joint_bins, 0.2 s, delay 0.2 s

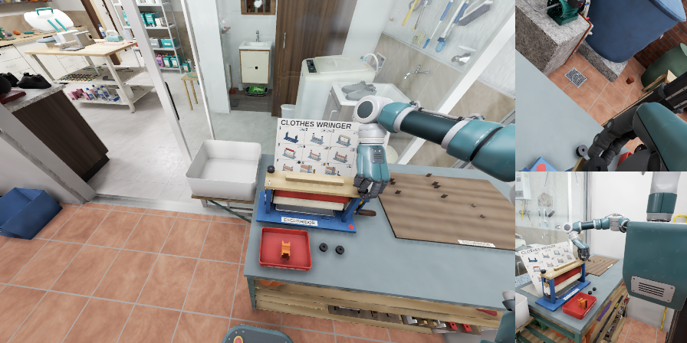R joints 103 41 -112 75 118 -113 -155, 507 -256 201, 0 1 -100, -99 -14 0, 21, tips 15 27 125, 24 62 126, 6 63 126, -10 40 66, -21 39 60. Torso joints 780. Base. Camera 134 7 622, 69 10 -72, 14 -99 0

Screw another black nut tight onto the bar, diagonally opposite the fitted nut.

129 138 126 123 152 145 177 8 128 132 127 127 125 127 128 125 127 128 128 126 128 128 126 128 128 128 128
